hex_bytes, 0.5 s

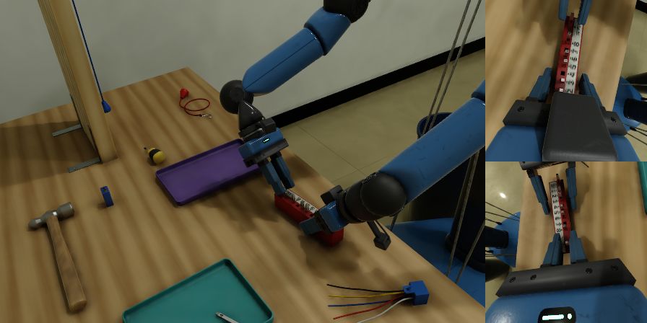R 39 640 765, 41 76 -51, -78 -1 -63, 18. L 105 680 694, -42 74 52, 78 0 62, 56. Camera 708, -5 59 80, 100 8 0

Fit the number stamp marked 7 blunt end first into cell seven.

800800805800800800CF4801800801800800800B3B
